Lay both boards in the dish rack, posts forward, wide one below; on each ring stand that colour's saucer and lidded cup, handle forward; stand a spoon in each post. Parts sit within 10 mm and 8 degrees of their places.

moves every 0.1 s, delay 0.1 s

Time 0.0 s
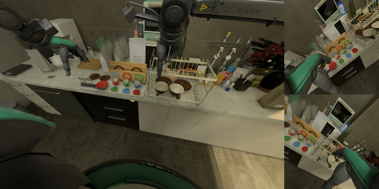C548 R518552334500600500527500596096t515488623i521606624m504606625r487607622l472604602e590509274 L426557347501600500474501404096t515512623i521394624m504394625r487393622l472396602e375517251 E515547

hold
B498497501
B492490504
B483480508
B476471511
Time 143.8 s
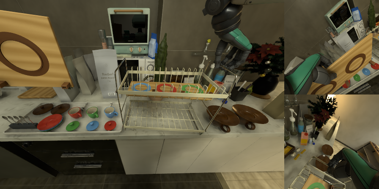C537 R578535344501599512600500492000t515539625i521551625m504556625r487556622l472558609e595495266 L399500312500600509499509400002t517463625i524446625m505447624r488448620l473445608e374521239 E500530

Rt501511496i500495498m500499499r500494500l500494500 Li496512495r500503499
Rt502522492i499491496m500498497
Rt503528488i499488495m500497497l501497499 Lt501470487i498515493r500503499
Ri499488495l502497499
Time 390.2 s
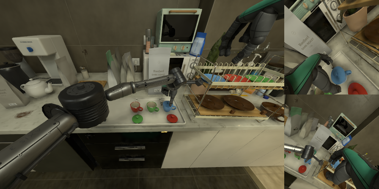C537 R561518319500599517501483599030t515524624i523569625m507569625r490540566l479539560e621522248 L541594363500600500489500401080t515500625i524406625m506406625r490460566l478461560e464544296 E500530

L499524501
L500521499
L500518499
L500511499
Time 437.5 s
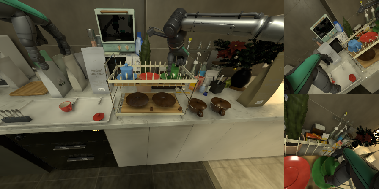C537 R538549367500600500560500580053t515513624i524580625m506582625r490540562l479540556e582507284 L437518320500598517499517402076t515499625i524408625m507408625r490460566l479461560e377526254 E500530

hold
Ri499490499m500488498r500501497l500501498
hold
hold
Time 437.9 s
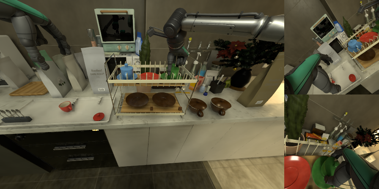C537 R538549367500600501560500580053t515513624i524580625m506581625r490540559l479540553e582507284 L437518320500598517499517402076t515499625i524408625m507408625r490460566l479461560e377526254 E500530

Rr500501499l500501499
hold
R500496499
R500492499500502500500r499501499l500500499
R500492500500503500500
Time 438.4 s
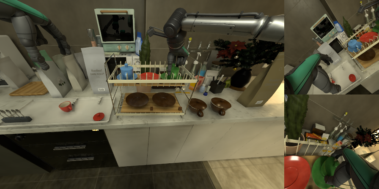C537 R538549367500600500560500580053t515513624i524580625m506582625r490542557l478542552e582507284 L437518320500598517499517402076t515499625i524408625m507408625r490460566l479461560e377526254 E500530

R499496500500504500500
R499499500500505500500
R499499500500505500500
R500499500500505500500
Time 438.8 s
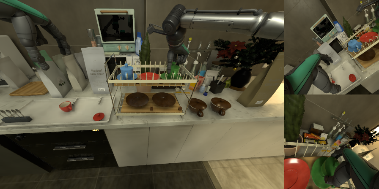C537 R538547367500600501564500577053t515513624i524580625m506582625r489542556l478542551e580506284 L437518320500598517499517402076t515499625i524408625m507408625r490460566l479461560e377526255 E500530

R500499499500505500500
R500499499500505500500
R500499499500504500500
hold
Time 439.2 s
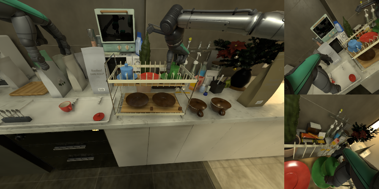C537 R538547367500600501569500572053t515513624i524580625m506582625r489542556l478542551e578506285 L437518320500598517499517402076t515499625i524408625m507408625r490460566l479461560e377526255 E500530

R500499500500501500500
hold
hold
hold
